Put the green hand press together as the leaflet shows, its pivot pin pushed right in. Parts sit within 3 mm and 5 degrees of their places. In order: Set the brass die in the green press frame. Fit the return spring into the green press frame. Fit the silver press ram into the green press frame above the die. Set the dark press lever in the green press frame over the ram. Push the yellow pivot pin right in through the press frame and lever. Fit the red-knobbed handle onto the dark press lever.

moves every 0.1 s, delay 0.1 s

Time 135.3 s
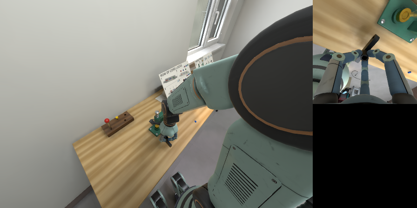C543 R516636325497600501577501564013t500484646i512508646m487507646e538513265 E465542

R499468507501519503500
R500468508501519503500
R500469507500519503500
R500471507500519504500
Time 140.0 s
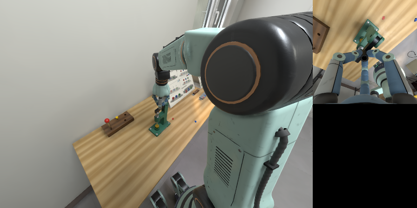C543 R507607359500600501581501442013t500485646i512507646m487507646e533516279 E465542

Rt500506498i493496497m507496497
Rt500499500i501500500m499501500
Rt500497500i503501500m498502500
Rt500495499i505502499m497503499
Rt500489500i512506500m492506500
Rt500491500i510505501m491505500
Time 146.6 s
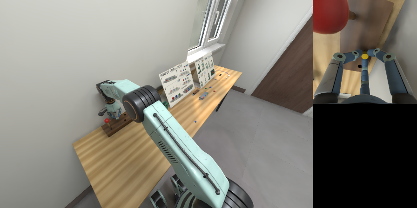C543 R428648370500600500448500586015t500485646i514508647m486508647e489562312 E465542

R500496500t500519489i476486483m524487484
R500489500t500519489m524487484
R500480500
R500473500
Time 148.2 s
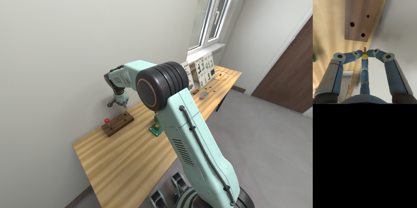C543 R446625382491595531451469582011t500487645i512507645m488507645e504538303 E465542

R532475517518499507500
R534476515518498507500
R535477512518497507500
R537479508517496508500
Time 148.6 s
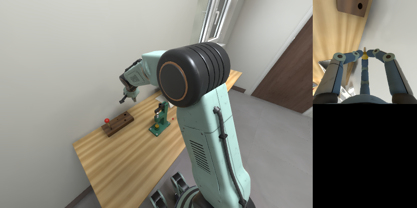C543 R460614390480582554454443568011t500487645i512507645m488507645e517526293 E465542

R538480503516495508500
R539479497516495509500
R539478492516494509500m522486485
R541477489515494509500
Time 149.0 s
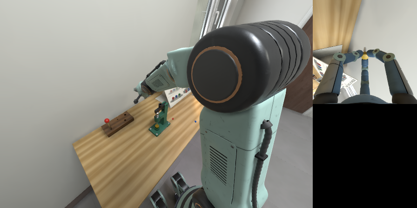C543 R476604390465562570459422548011t500487645i512507645m488507645e529518283 E465542

R543476487514494510500
R545476486514494511500
R546478486514494511500
R549486487511495511500
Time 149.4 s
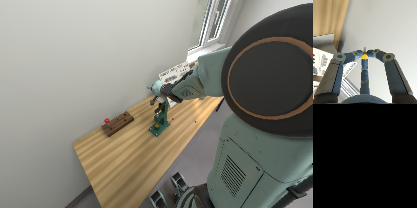C543 R496593385450539577469409526011t500487645i512507645m488507645e536514271 E465542

R549497488507495512500
R548510486503494515500
R543519483500494517500
R539519482498494518500
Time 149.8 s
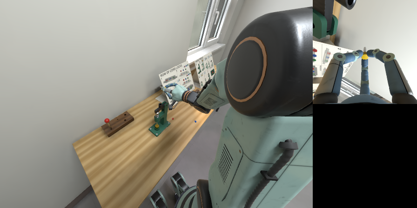C543 R516594378437522575487402517011t500487645i512507645m488507645e537514274 E465542

R533514484498494517500
R527509485499494517500
R522505489499495515500
R512502495500497508500
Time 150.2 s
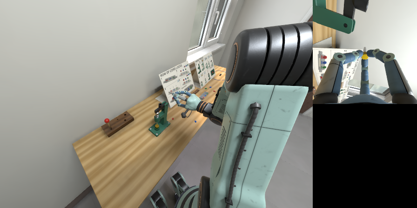C543 R530598370427506568511403520011t500487645i512507645m488506645e546519291 E465542

R504501499500499503500
hold
hold
Rt500519489i477485484
hold
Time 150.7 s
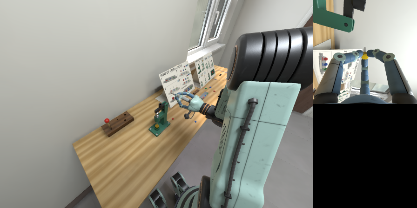C543 R532598369426503567515403521011t500487645i512507645m488506645e549521295 E465542

B496502500
B485506500
B470511500
B458516499
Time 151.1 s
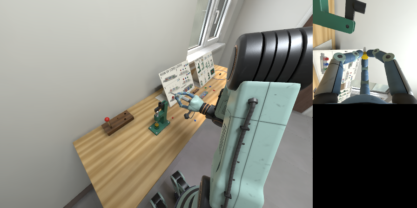C544 R532599369426503567515403521011t500486645i512506645m488506645e549521295 E465542

B453518499
B457516500
B468512500
B483506500
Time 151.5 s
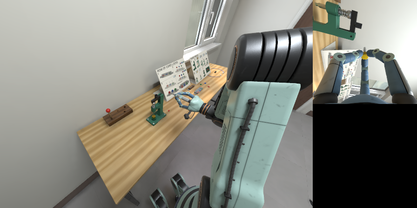C543 R532598370426503567515403521011t500486645i512506646m488506645e549521298 E465542

hold
hold
hold
hold
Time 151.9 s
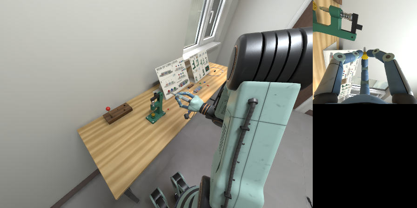C543 R532599369426503567515403521011t500486645i512506646m488506645e550521294 E465542

hold
hold
R499501501
R497507503
R494515508
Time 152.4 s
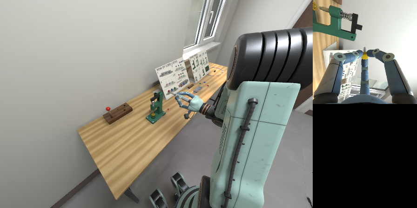C543 R531599369426503567515403521011t500486645i512506646m488506645e549521295 E465542

R487526514
R482532518
R484526516
R488516511
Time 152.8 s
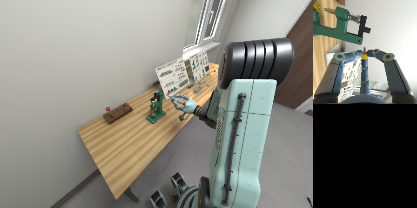C543 R526609375426503567515403521011t500486645i512506646m488506645e550528306 E465542

R494507505
R498502502
R499500501
hold
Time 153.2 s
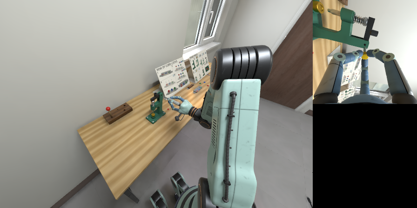C543 R523613378426503567515403521011t500486645i512506646m488506645e550531310 E465542

R500500500
hold
hold
R493501506501500501500
R487501512
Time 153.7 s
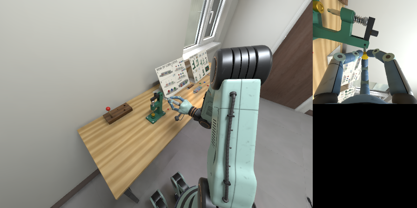C543 R522613379426503567515403521011t500486645i512506646m488506645e549531310 E465542

R488501511
R492500507
R496500504500501501500
R497500503
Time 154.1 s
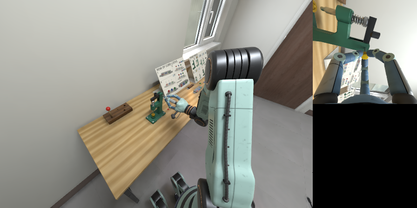C543 R517614383426501567516403520011t500486645i512506646m488506645e547532312 E465542

R498500502500500500500
hold
hold
R498500502
R494500505
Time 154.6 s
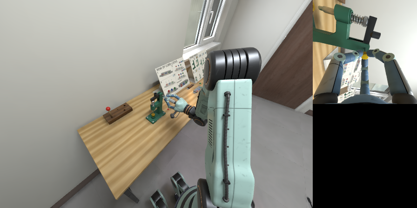C543 R517614383426501567517403520011t500486645i512506646m488506645e546533313 E465542

R492500508
R490500509
R491500508
R492500507
